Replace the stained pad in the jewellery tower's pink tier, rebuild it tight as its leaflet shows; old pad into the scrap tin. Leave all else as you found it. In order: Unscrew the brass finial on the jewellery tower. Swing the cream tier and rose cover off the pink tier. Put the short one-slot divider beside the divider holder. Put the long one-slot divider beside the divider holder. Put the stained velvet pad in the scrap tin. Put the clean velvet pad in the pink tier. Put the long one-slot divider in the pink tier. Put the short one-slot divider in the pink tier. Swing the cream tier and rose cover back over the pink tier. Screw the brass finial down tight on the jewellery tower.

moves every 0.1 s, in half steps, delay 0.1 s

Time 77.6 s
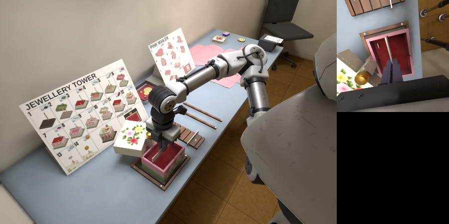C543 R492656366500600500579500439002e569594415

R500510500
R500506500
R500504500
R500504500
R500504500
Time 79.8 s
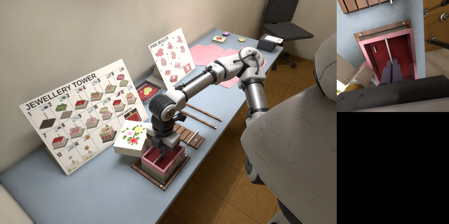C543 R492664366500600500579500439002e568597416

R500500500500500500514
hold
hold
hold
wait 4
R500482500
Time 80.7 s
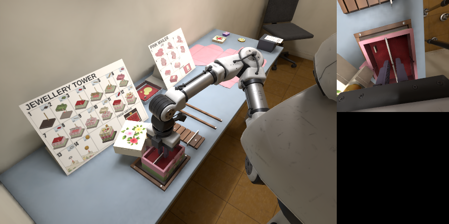C543 R492664366500600500579500439016e568597416

R502464500
R509456509
R522464522
R543480543
R565494563e597516491
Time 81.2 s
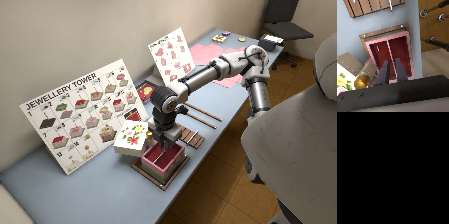C543 R494656368500600500579500439016e572595415

R582504580e625528485
R594510589e636538474
R593528591
R588544587
R573552572
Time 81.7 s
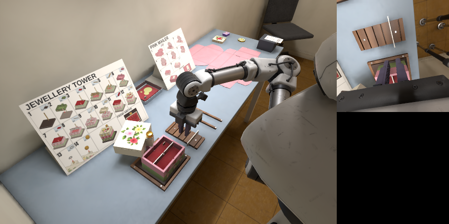C543 R515658388500600500579500439016e603604411

R556552554
R534544531
R515534513
R504520504
hold
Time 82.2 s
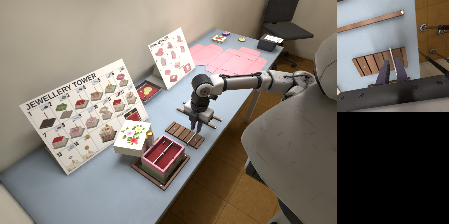C543 R527670400500600500579500439016e618614405

hold
hold
R498516500
R498532498500498502500
R498538498e502510500
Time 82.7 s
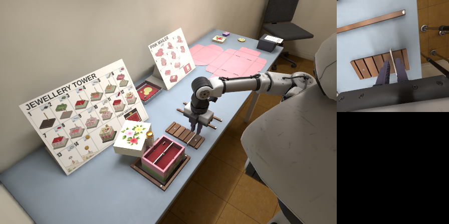C543 R527673401501600500579500439016e618615405

R500530500500500500500e498508502
R500518500e500502502
Re498506502
hold
R500498500500500500484
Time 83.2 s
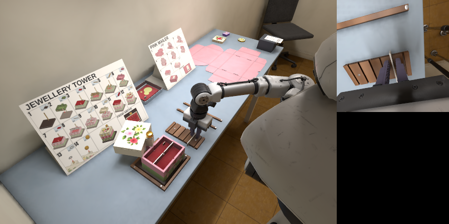C543 R527678400500600500579500439016e618617405

hold
hold
hold
hold
hold
hold
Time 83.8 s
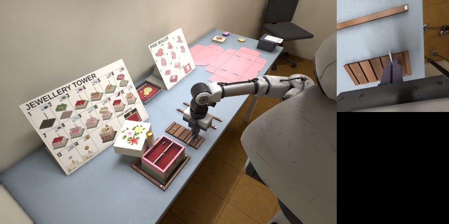C543 R527678400500600500579500439002e618618406

hold
R500482500
R500464500
R500446500
R498438498500496500500
R481430485500476500500
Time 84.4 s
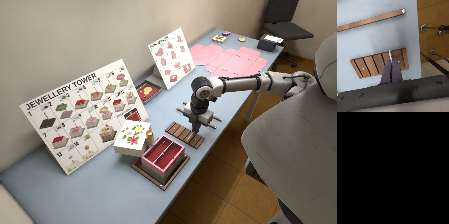C543 R527670400500600500580500439002e618615405

R460426469500452500500e452466522
R441430453500432500500e429468535
R432440445500422500500
R428456442500418500500
R428472442498416500500
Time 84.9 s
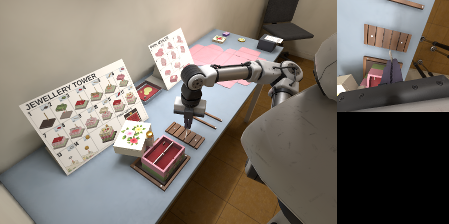C543 R515653390500600501599500486002e604607411

R428486442498416500500
R428494442500416502500e392506526
R430500443500416502500e392506518
R432502445498420500500
R443508454498434500500
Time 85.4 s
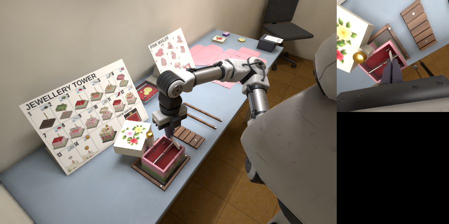C543 R496650375500600500582500558002e576608419

R458514467500452502500
R477524482500474502500
R490528493500490502500
R498520498500498500500
hold
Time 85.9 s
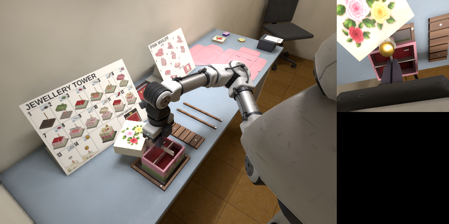C543 R489655369500600500561500579002e562612420

hold
hold
R500502500
R502506500
R502510500
R502512500
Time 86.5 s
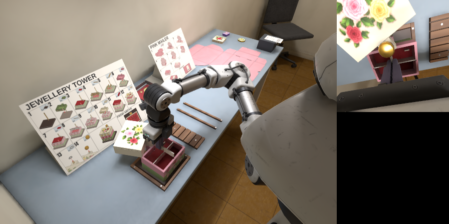C543 R489656369500600500561500579002e562613420

R500510500
R500508500
hold
R500504500
hold
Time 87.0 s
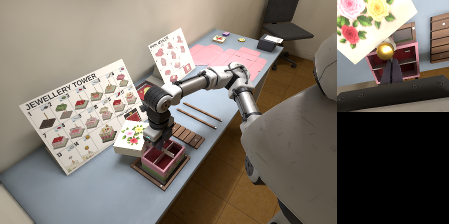C543 R489658369500600500561500579002e562614420

R500504500
R500504500
R500508500
R500510500
R500510500
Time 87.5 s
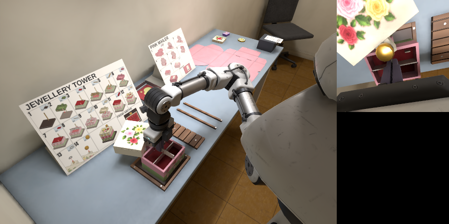C543 R489659369500600500561500579002e562615421

R500510500
R500510498
R500510498
R500510500
R500510500
